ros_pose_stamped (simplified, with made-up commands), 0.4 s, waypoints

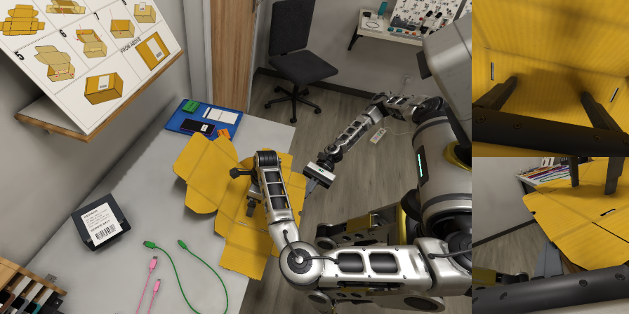R 317 -58 -21, 30 90 -31, 95 -32 0, 0. L 480 53 15, 5 0 -100, 1 -100 0, 110. Base. Camera 410 525 770, 20 -63 -75, -94 -35 5
right_pose: {position: {x: 0.3172, y: -0.0576, z: -0.0208}, orientation: {x: -0.656, y: -0.474, z: -0.477, w: 0.342}}
right_gripper: {position: 0.0000}
left_pose: {position: {x: 0.4799, y: 0.0534, z: 0.0151}, orientation: {x: 1.000, y: 0.006, z: 0.024, w: 0.000}}
left_gripper: {position: 0.1100}
base: {forward: 0.0000, left: 0.0000, turn_left: 0.000}

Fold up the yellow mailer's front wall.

right_pose: {position: {x: 0.3363, y: -0.0532, z: 0.0119}, orientation: {x: -0.655, y: -0.512, z: -0.438, w: 0.342}}
left_pose: {position: {x: 0.4780, y: 0.0556, z: 0.0033}, orientation: {x: 1.000, y: 0.006, z: 0.019, w: 0.000}}
base: {forward: 0.0000, left: -0.0001, turn_left: 0.000}
